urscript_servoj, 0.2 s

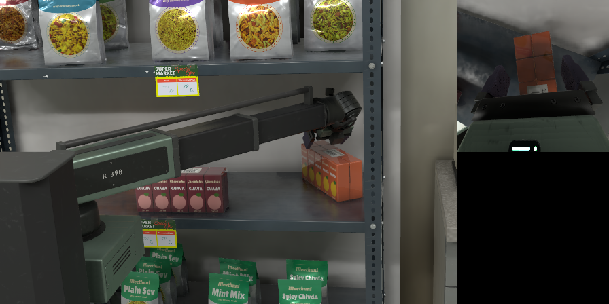R joints 40 208 208 47 -76 103, 792 -456 135, 65 38 -66, 51 -86 0, 94. Torso joints 686. Base. Camera -1289 -666 712, 94 22 -28, 21 -98 -6
servoj([0.7012, 0.208, 0.208, 0.8217, -1.3217, 1.7957])
rq_move(0)
set_torso([0.686])
set_base([0.000, 0.000, 0.0000])

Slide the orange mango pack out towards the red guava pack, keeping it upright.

servoj([0.6778, 0.212, 0.212, 0.6500, -1.3504, 1.8543])
